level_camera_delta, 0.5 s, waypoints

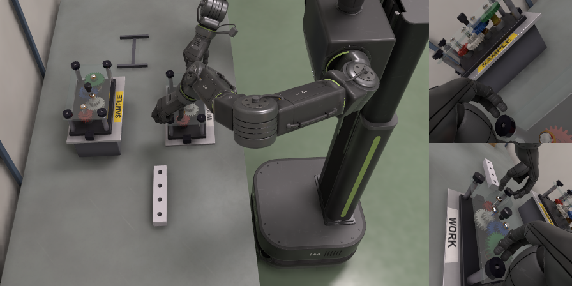R -46 1077 1086, 0 100 -1, -60 0 -80, 40, tips 12 13 105, 20 65 106, 5 65 106, -8 34 55, -18 33 50. L -127 1077 894, 0 100 0, 100 0 5, 40, tips 12 -13 105, 20 -66 105, 5 -66 105, -8 -34 55, -18 -32 50. Base. Camera 1173, 0 80 60, 100 0 0

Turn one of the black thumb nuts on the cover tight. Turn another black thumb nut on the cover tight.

R500500499500488500481t500511500i500489500m500489500r500500499l500500500 L500500499500490500484t500491500i500509500m500509500r500500500l500500500 B500500500
